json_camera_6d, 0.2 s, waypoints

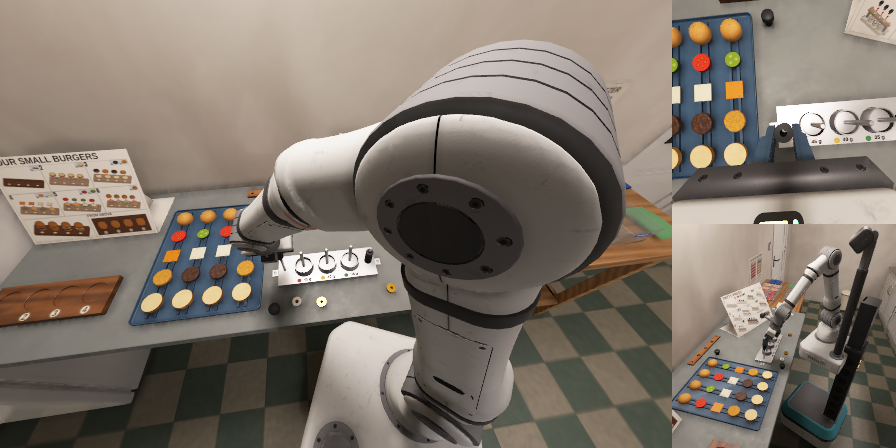R -166 73 628, -6 27 96, 99 -10 9, 23. Base. Head 15 52. Camera 684, 0 -62 -78
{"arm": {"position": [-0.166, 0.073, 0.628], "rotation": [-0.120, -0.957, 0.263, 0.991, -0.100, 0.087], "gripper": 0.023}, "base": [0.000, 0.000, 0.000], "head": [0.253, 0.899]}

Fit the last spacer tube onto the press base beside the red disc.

{"arm": {"position": [-0.165, 0.078, 0.636], "rotation": [-0.120, -0.958, 0.262, 0.991, -0.100, 0.088], "gripper": 0.014}, "base": [0.000, 0.000, 0.000], "head": [0.252, 0.899]}
